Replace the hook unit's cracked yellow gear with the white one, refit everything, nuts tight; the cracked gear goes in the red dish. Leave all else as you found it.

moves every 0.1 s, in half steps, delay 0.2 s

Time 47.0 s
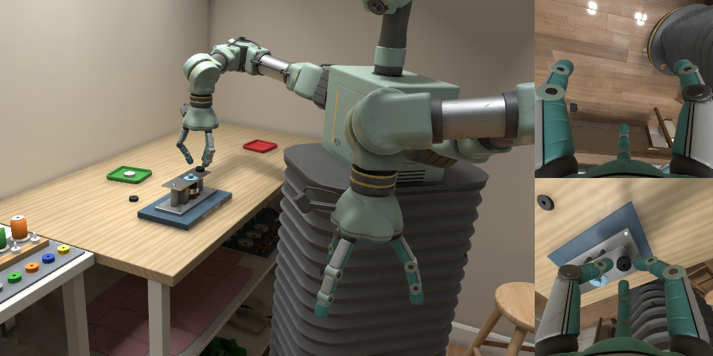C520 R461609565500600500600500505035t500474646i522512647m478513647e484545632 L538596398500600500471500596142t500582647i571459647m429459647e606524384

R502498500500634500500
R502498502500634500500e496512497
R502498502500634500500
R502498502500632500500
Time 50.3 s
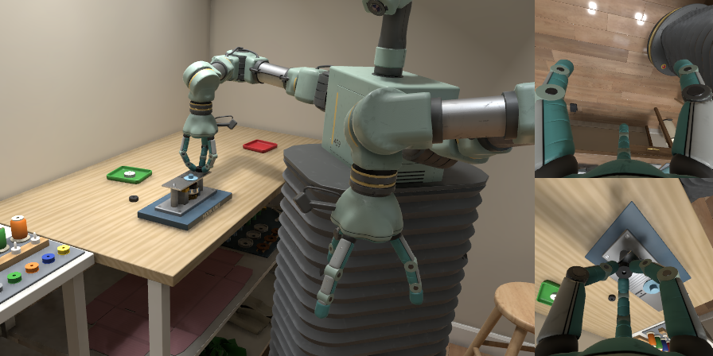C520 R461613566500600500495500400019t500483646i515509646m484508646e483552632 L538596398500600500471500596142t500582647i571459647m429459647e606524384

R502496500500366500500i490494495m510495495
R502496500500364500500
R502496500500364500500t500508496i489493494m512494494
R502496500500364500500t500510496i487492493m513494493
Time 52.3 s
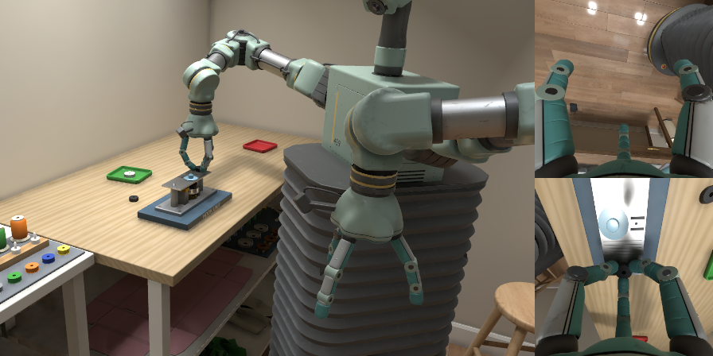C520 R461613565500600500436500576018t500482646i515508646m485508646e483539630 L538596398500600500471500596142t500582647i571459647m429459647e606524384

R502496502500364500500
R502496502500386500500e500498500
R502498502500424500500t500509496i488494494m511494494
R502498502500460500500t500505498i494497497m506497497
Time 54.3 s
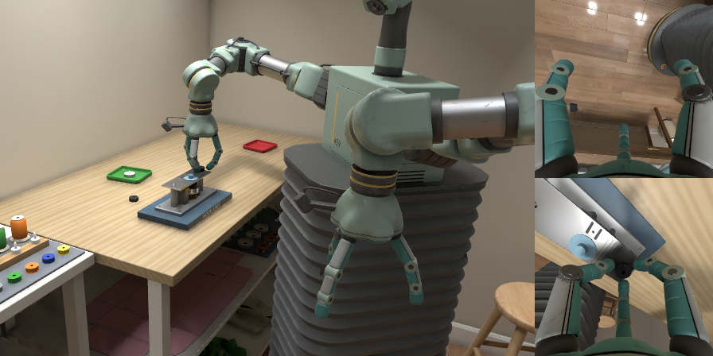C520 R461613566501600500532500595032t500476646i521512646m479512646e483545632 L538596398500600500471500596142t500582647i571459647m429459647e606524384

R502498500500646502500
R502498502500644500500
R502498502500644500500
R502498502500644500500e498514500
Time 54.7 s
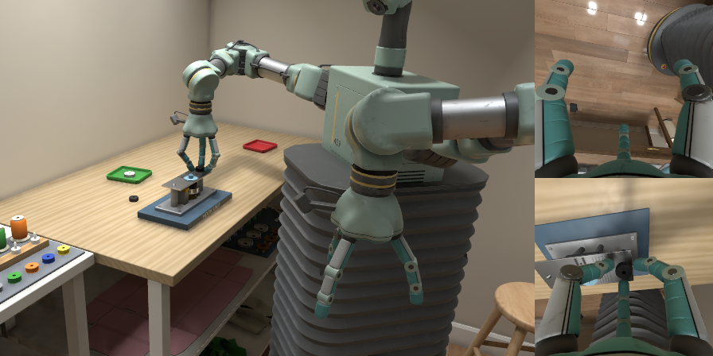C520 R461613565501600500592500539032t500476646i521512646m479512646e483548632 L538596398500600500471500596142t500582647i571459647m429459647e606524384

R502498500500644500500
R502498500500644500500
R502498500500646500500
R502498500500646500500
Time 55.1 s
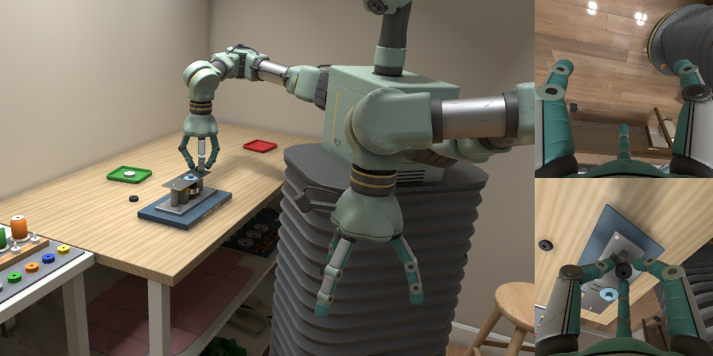C520 R461613566500600500591500458032t500476646i521512646m479512646e483550632 L538595398500600500471500596142t500582647i571459647m429459647e606524384

R502498500500646500500e498512500
R502498500500644500500
R502498502500644500500
R502498502500624500500t500507500i493496500m507496500
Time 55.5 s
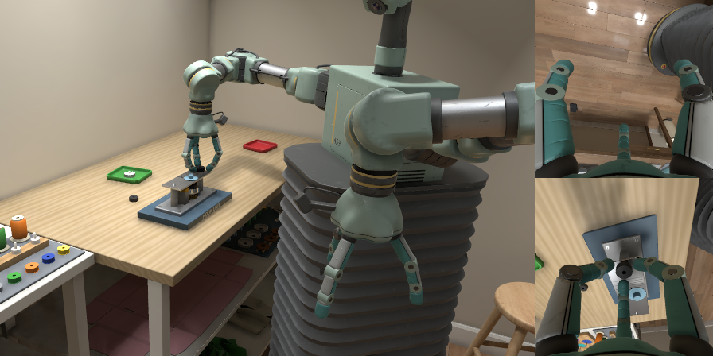C520 R461613565500600500529500404032t500476646i521512646m479512646e483554633 L538596398500600500471500596142t500582647i571459647m429459647e606524384

R502498502500586500500t500511500i490494500m510494500
R502498500500546500500t500511500i490494500m510494500
Rt500500499i498499499m501499499
R502498500500506500500t500504497i492497495m506496496
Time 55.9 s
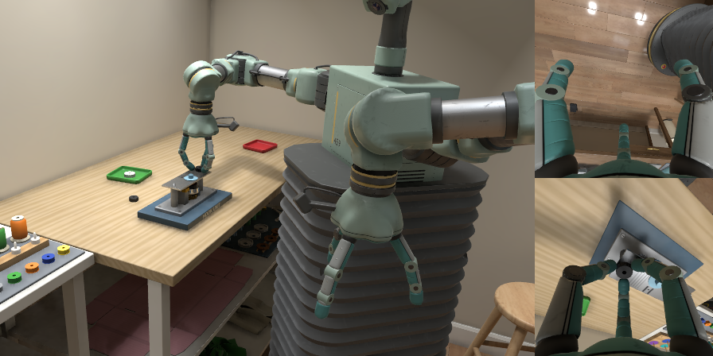C520 R461613566500600500458500409022t500481646i517509647m483510647e483556633 L538596398500600500471500596142t500582647i571459647m429459647e606524384

Rt500509494i486493491m512492491
Rt500512494i484492490m515491490
Ri485493491m515492491
Rm514492492
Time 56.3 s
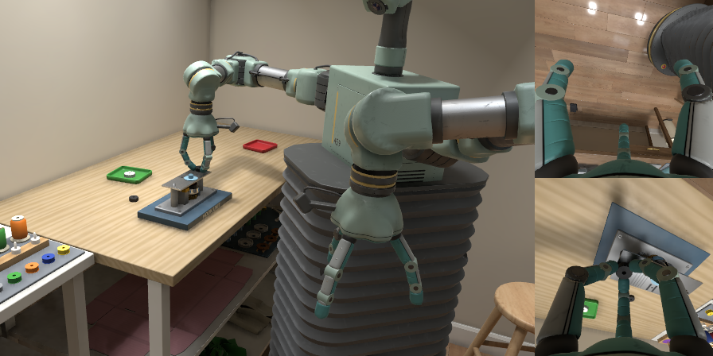C520 R461613565500600500451500413019t500482646i515508646m484509646e483556632 L538596398500600500471500596142t500582647i571459647m429459647e606524384

Rt500510495
hold
R500494500
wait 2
R500494502500454500500
R500494502500406500500
R500494500500368500500
R500494500500358502500e502476502
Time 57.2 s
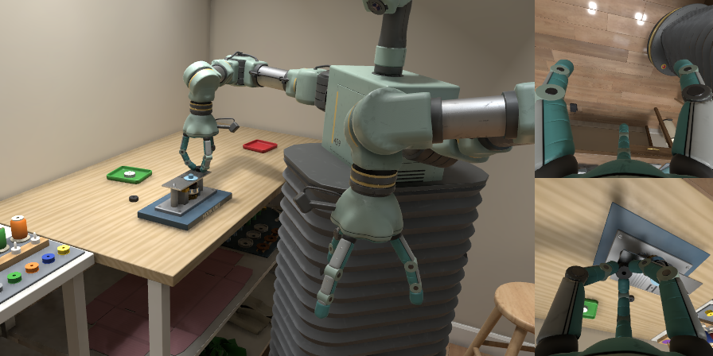C520 R461613565500600500455500411018t500483645i515508646m485508646e483556632 L538596398500600500471500596142t500582647i571459647m429459647e606524384

R500494500498354502500
R500494500498354500500
R502494500500354500500
R502494500500354500500
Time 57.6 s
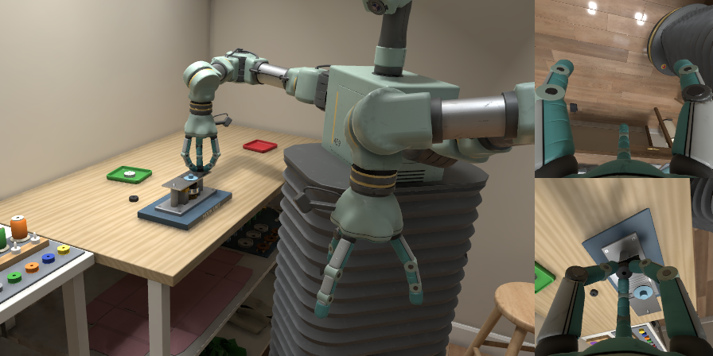C520 R461613566500600500530500405018t500483645i515508646m485508646e483553632 L538596398500600500471500596142t500582647i571459647m429459647e606524384

R502494500500354502500
R502494500500354500500e499476496
R502494500500356500500
R502494500500356500500
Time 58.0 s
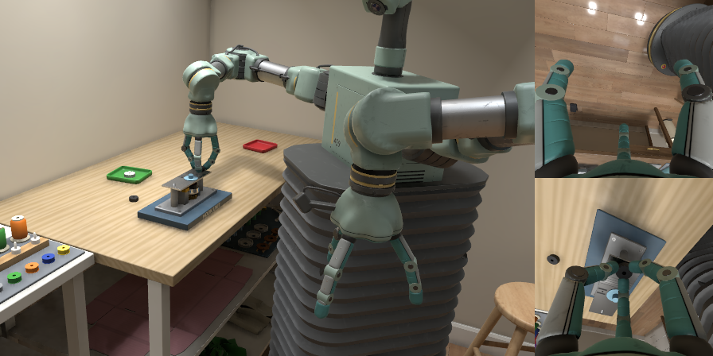C520 R461613566500600500591500459018t500483645i515508646m484508646e483551632 L538596398500600500471500596142t500582647i571459647m429459647e606524384

R502494500500356500500
R502494500500354500500
R502494500500354500500
R504494501500354500500e500478498
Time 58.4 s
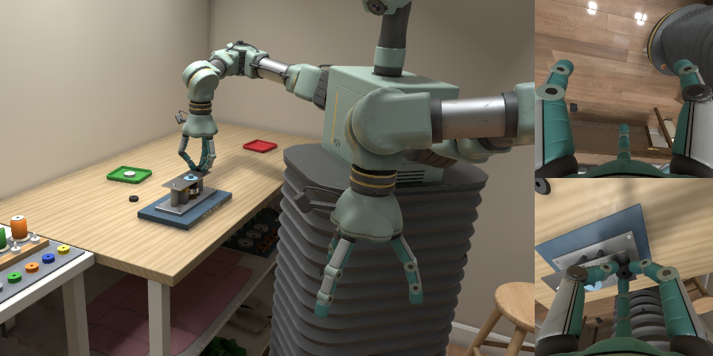C520 R461613565501600500592500540018t500483645i515508646m484508646e483547632 L538596398500600500471500596142t500582647i571459647m429459647e606524384

R504494501500356500500
R504494503500356500500
R502494502500356500500
R502494502500354500500
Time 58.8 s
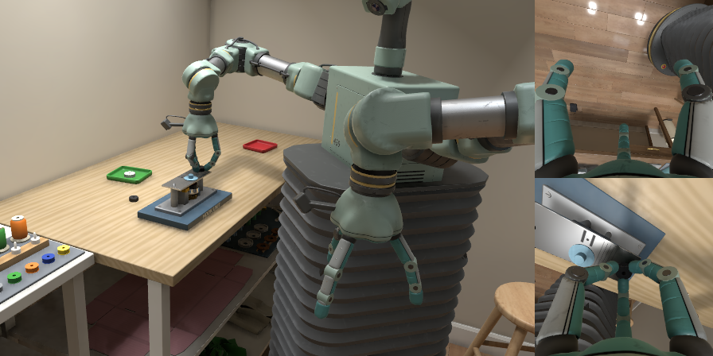C520 R461613565500600500532500595018t500483645i515508646m484508646e483544631 L538596398500600500471500596142t500582647i571459647m429459647e606524384

R502494502500354500500
R502494502500354500500e501478496
R502494502500356500500
R502494502500356500500
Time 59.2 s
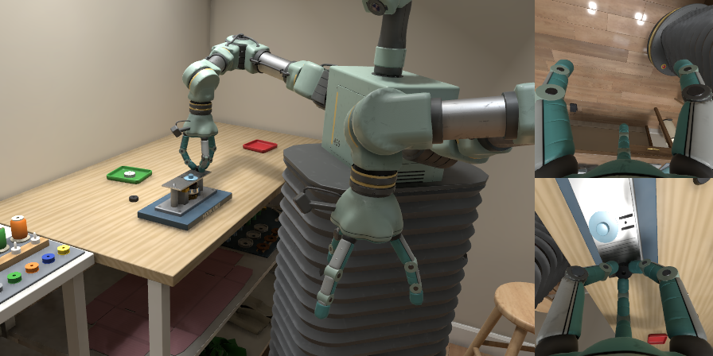C520 R461613565500600501451500587018t500483645i515508646m484508646e483542631 L538596398500600500471500596142t500582647i571459647m429459647e606524384

R502494502500356500500
R502494502500362500500
R502494502500396500500
R500494502500438500500t500508497i489495495m511494495
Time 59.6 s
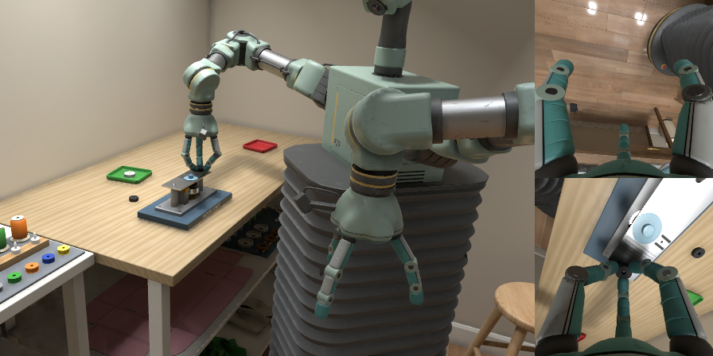C520 R461613565500600500402500522018t500483645i515508646m484508646e483539630 L538596398500600500471500596142t500582647i571459647m429459647e606524384

R500494502500472500500t500503499i496498498m504498498
R500494502500494500500t500499500i501500500m499500500
R502494502500540500500t500498500i502501500m498501500e498500498
R502496502500588500500t500497500i502502500m497502500
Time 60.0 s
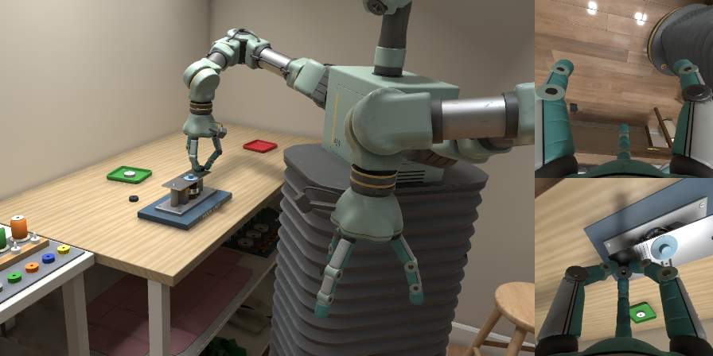C520 R461613565500600500403500475019t500482646i515508646m484508646e483538630 L538596398500600500471500596142t500582647i571459647m429459647e606524384

R502498502500626500500i502502500
R502500502500640500500
R502498502500644500500t500499500i502501500m499501500e498512502
R502498502500646502500t500498500i502502500m499502500
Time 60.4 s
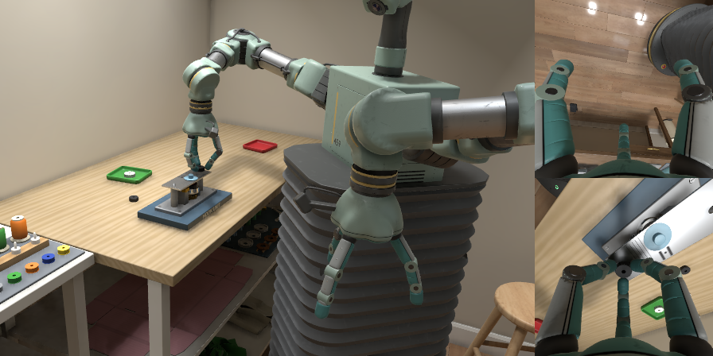C520 R461612565500600500401500512025t500479646i518510646m481510646e483538630 L538596398500600500471500596142t500582647i571459647m429459647e606524384

R502498502500646502500i502502500m498502500
R502498500500646500500t500498500
R502498500500644500500
R502498500500644500500
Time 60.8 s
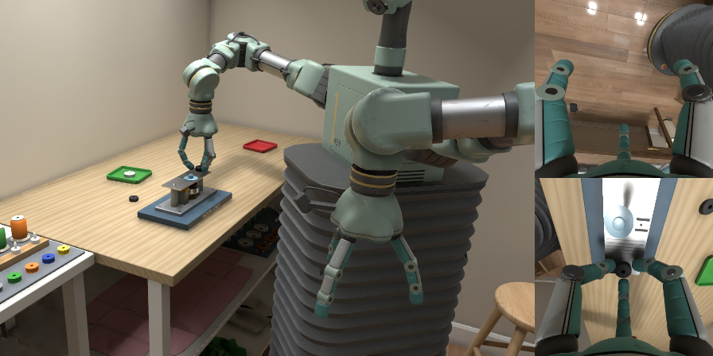C520 R461612565500600500442500582029t500477646i520511646m480511646e483541631 L538596398500600500471500596142t500582647i571459647m429459647e606524384

R502498502500644500500e498514500
R502498502500646500500i501500500
R502498502500646500500
R502498500500646500500
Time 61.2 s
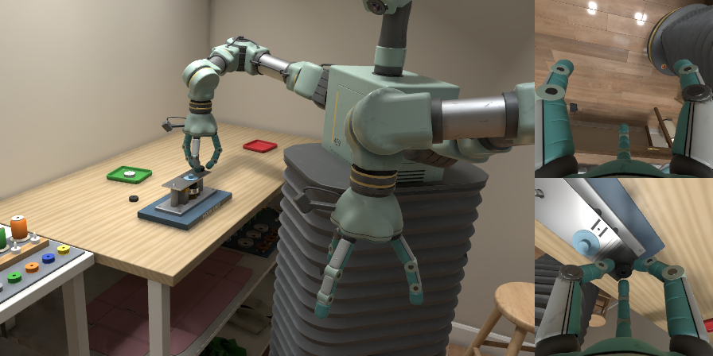C520 R461613565500600500522500598032t500476646i521512646m479512646e483544631 L538596398500600500471500596142t500582647i571459647m429459647e606524384

R502498500500644500500
R502498500500644500500e498512500
R502498502500644500500
R502498502500646500500
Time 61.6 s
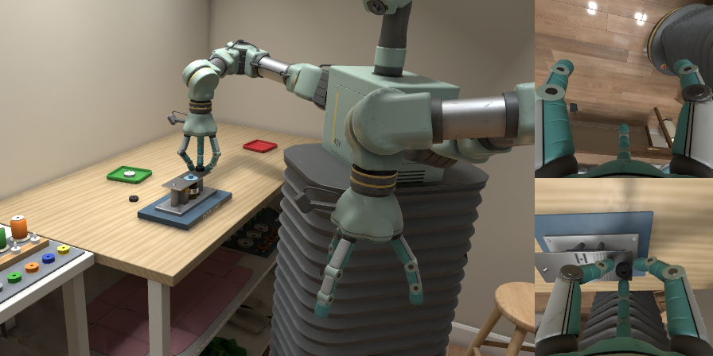C520 R461613565501600500587499549032t500476646i521512646m479512646e483547632 L538596398500600500471500596142t500582647i571459647m429459647e606524384

R502498502500646500500
R502498500500646500500
R502498500500644500500
R502498500500644500500
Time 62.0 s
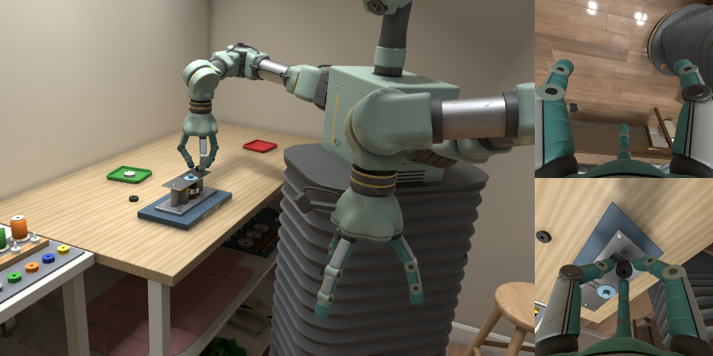C520 R461613565500600499595499468032t500476646i521512646m479512646e483550632 L538596398500600500471500596142t500582647i571459647m429459647e606524384

R502498500500644500500e498512500
R502498500500644500500
R502496500500646500500
R502498500500638500500t500503500i497499500m503499500
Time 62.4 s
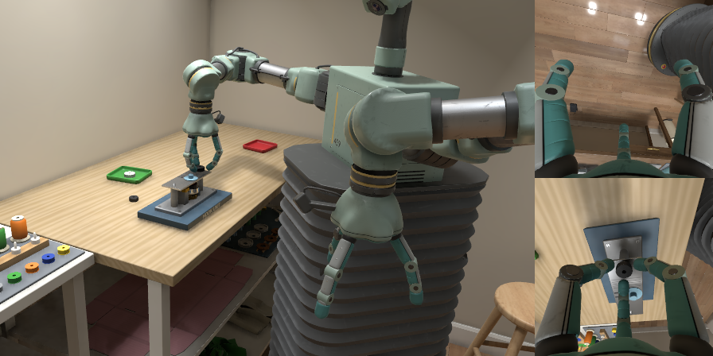C520 R461613565500600499539499408032t500476646i521512646m479512646e483553633 L538596398500600500471500596142t500582647i571459647m429459647e606524384

R502498502500606500500t500511500i490495500m510495500
R502498502500566500500
R502498502500530500500t500510500i490494500m510494500
Rt500501498i497498497m502498498
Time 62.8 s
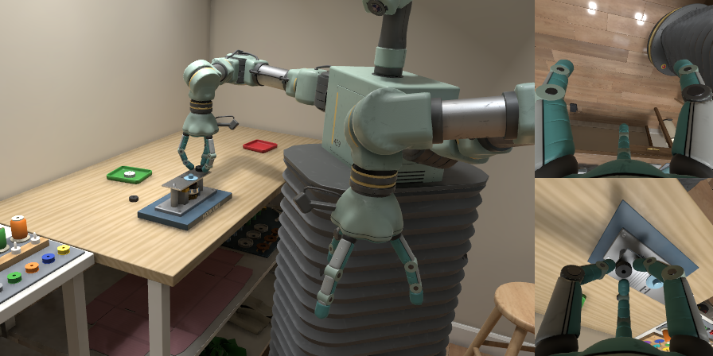C520 R461613565500600500463500407027t500479646i519511646m481511646e483555632 L538596398500600500471500596142t500582647i571459647m429459647e606524384

Rt500506495i491495493m508495494
Rt500511493i485491489m513491490
hold
R502496500i486492492m512492492
